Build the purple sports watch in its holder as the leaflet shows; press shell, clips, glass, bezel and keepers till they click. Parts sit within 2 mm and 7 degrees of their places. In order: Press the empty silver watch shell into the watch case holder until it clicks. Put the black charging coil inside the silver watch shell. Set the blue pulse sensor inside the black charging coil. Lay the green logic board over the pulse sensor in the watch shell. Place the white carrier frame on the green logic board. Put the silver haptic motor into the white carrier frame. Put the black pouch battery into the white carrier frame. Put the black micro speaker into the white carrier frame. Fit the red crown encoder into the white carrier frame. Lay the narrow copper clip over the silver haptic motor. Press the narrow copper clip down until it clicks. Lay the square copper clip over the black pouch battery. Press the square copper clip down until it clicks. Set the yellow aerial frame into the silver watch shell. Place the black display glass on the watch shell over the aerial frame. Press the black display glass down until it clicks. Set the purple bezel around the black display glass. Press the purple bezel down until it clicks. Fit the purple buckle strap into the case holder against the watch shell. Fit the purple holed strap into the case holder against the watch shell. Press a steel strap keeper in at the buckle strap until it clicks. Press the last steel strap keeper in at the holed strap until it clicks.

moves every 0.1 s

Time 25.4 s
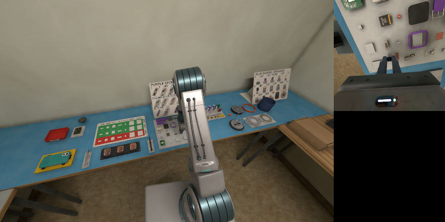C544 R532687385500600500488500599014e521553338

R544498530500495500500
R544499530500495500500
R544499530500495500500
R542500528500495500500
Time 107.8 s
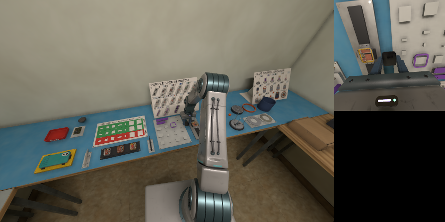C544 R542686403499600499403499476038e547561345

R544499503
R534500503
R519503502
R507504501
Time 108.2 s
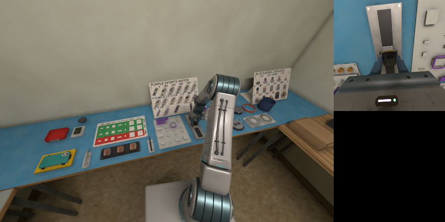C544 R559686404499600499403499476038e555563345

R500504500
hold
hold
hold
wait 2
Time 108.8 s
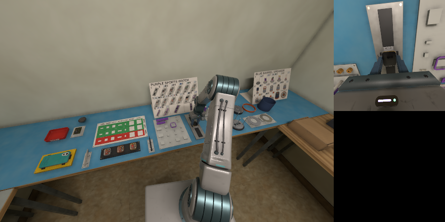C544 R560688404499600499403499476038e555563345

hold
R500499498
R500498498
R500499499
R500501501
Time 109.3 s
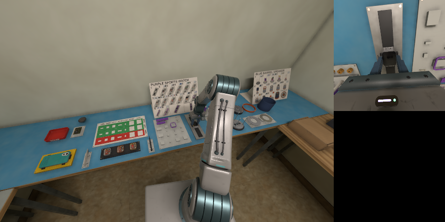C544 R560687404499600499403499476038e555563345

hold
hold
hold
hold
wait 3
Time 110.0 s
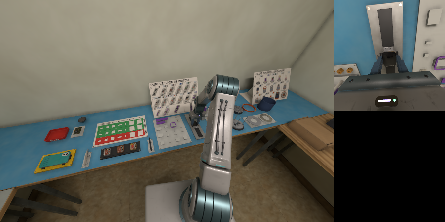C544 R560687404499600499403499476038e555563345

R500500500500500500504
hold
hold
hold
R500498500
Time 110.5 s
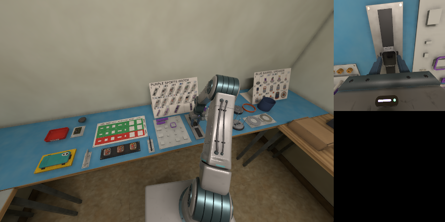C544 R560687404499600499403499476042e555563345

R500496500
R500495500
hold
hold
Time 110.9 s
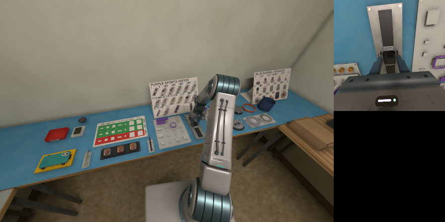C544 R560686404500600500403499476042e555563345

hold
R500501500500500500470
hold
R500501500
hold
R500501500
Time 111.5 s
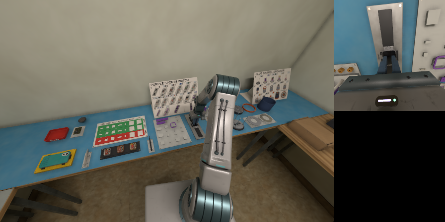C544 R560686404499600499403499476012e555563345

R500502500
R500504500
R500506499
R500508499
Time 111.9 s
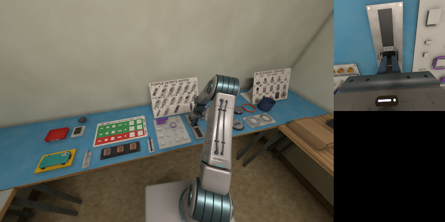C544 R560687404500600500403499476012e555563345

R500510499
R500513499
R500515499
hold
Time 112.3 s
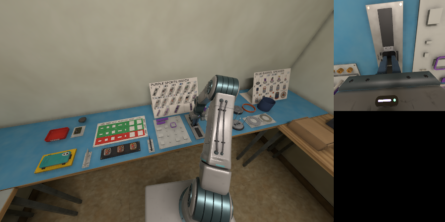C544 R560688405500600500403500476012e555564346

hold
R500508499
R500502499
R500501499
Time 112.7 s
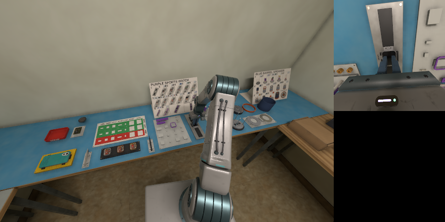C544 R560687405500600500403500476012e555563346

hold
hold
R500497499
R497494499500500500539
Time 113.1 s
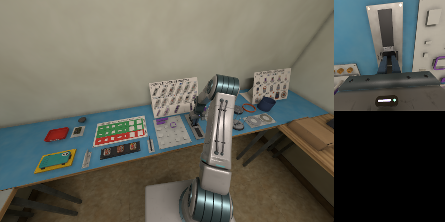C544 R559687404500600499403499476012e555563345

R481495500
R463498499
R448500499
R443500499
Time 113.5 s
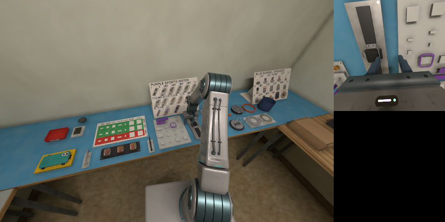C544 R544686404500600500403500476051e548561345

R441501499
R442502498
R446503498
R454503499
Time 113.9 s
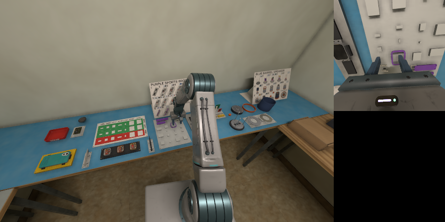C544 R521687403500600500403500476051e534561346

R472502500
R489500500
hold
hold
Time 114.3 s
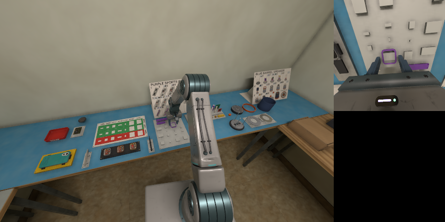C544 R516687403500600500403500476051e529562347

R500504500
R500508500
R501509500
R501506500
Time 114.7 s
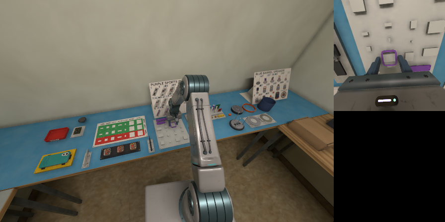C544 R516689403500600500403500476051e529563347

hold
hold
R500500500500500500490
hold
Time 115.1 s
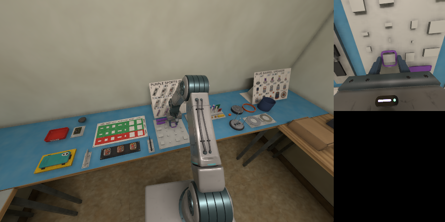C544 R516690403500600500403500476044e529564348

hold
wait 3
R500493500
R500487499
R500489499
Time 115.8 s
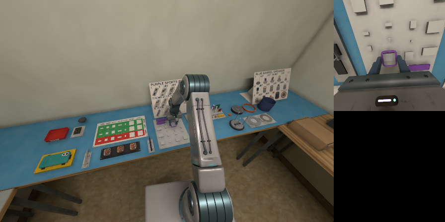C544 R516687403500600500403500476044e529562347

hold
hold
R515499501
R531498501
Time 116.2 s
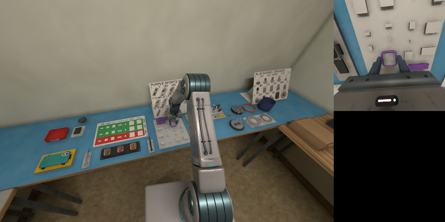C544 R518686403500600500403500476044e531561346

R544498502
R547499501
R548499501
R548499501
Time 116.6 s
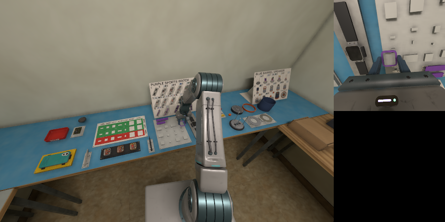C544 R536686404499600500403499476044e541561346

R549499501
R547500501
R541500501
R531502501
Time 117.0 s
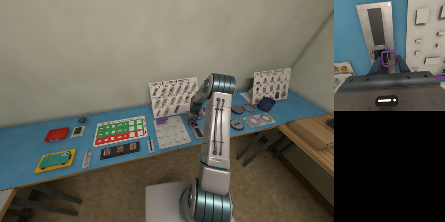C544 R555686404499600500403499476044e552562345

R518503501
R506505501
hold
hold
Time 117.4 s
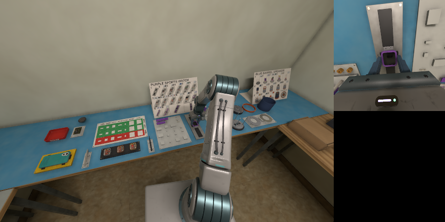C544 R559687404499600500403499476044e555563345

hold
R500500500
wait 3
R500499498
hold
hold
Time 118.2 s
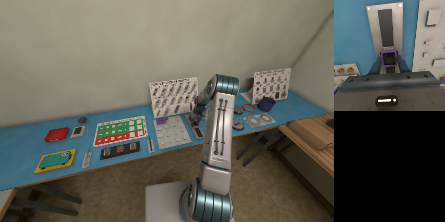C544 R560687404500600500403500476044e555563345

R500501500
hold
hold
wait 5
R500500500500500500510
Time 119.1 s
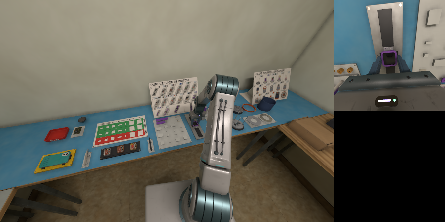C544 R560687404500600500403499476044e555563345

R500500500500500500504
hold
hold
R500499500
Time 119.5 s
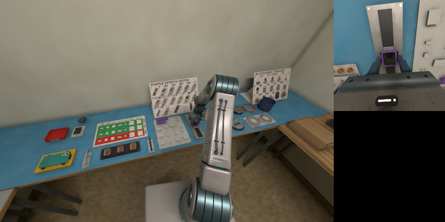C544 R560687404500600500403499476048e555563345

R500497500
R500496500
hold
hold
hold
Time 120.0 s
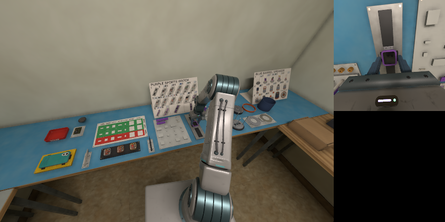C544 R560686404500600500403499476048e555562345

R500500500500500500481
hold
hold
hold
R500501500
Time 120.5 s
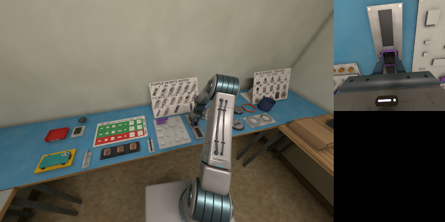C544 R560686404500600500403499476029e555562345

R500502500
R500504500
R500505500
R500506500
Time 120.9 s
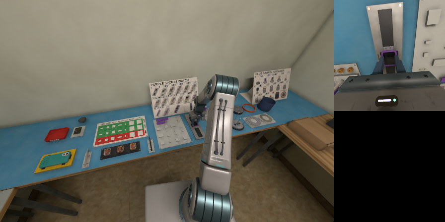C544 R560687405500600500403500476029e555563346

R500508500
R500511500
R500513500
R500515500
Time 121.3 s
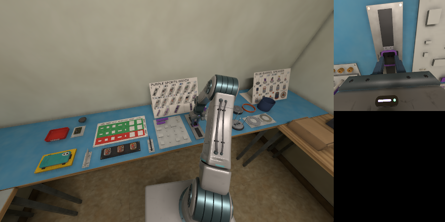C544 R560687405500600500403500476029e555563346

R500517499
hold
R500515499
R500508499
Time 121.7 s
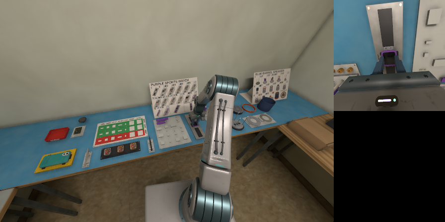C544 R560687405500600500403500476029e555563346

R500502499
R500501499
hold
hold
R500497499
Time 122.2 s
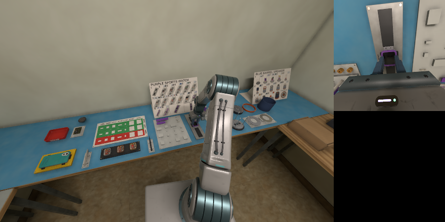C544 R560687404500600500403500476029e555563345

R498495500500501500496
R490495501500508500500
R479498501500515500500
R471499502500519500500
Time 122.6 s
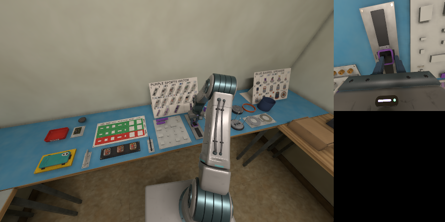C544 R556686404500600500401500486029e551562345

R468500502500520500500
R468500502500520500500
R467501501500520500500
R466500501500520500500
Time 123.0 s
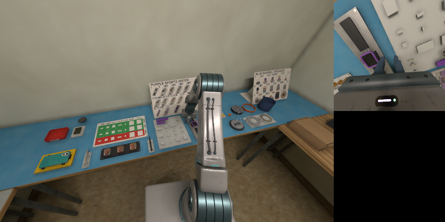C544 R544686405500600500401500511025e540561346

R467501501500520500500
R467501502500520500500
R467502502500520500500
R467501502500520500500
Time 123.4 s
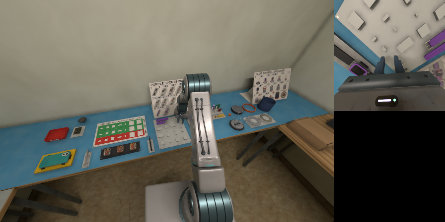C544 R531686406500600500408500539025e529562346

R467501502500519500500
R468501502500520500500
R467501501500520501500
R467501501500520501500
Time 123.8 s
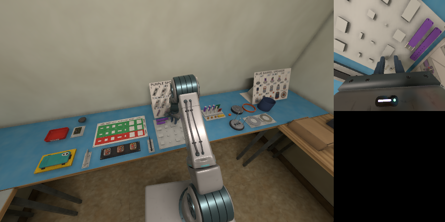C544 R517686406500600500423500564025e518564346

R467501501500519500500
R467501501500519500500
R467501502500520500500
R468501502500520500500
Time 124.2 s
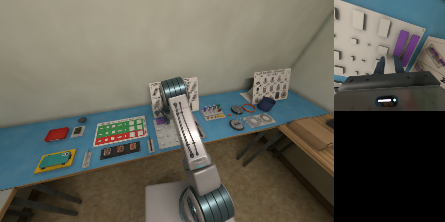C544 R502687407500600500447500585025e508566344

R468501501500520500500
R470501501500520500500
R474501501500518500500
R485501501500512500500
